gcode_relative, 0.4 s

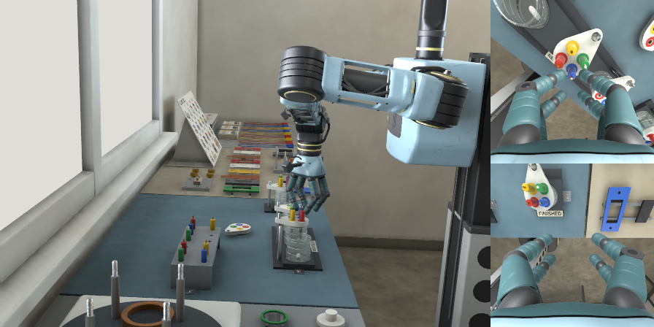R 320 -357 971, 0 0 -100, 9 -100 0, 55, tips 18 -35 131, 19 35 131, -19 36 131, -19 -35 131. L 317 8 903, -1 1 -100, 77 -64 -1, 17, tips 19 17 131, 19 -17 131, -19 -16 131, -19 17 131. Base. Camera 325 1374 1313, 11 -97 -22, -99 -12 3

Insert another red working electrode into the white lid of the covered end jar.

T1 G91 G1 X0.0 Y0.0 Z0.0 A0.0 B0.0 C0.0 S54.8
T2 G91 G1 X60.7 Y16.8 Z46.0 A0.0 B-0.1 C5.4 S19.1
T2 M100 (thumb) 0.0 0.9 0.0
T2 M100 (index) 0.0 -1.3 0.1
T2 M100 (middle) 0.0 -1.1 0.0
T2 M100 (ring) 0.0 1.2 0.5
